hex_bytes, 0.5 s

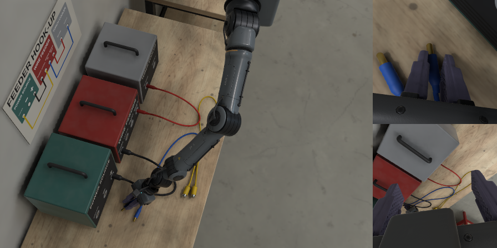R -177 1361 1209, -3 99 -13, 85 9 52, 94. L -196 1891 494, -67 67 -32, -44 -1 90, 20. Base. Camera 1913, 2 91 41, 100 -2 0

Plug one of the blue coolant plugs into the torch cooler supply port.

8008008008008008000008058037FF7FB7FE7FDFFF800800800
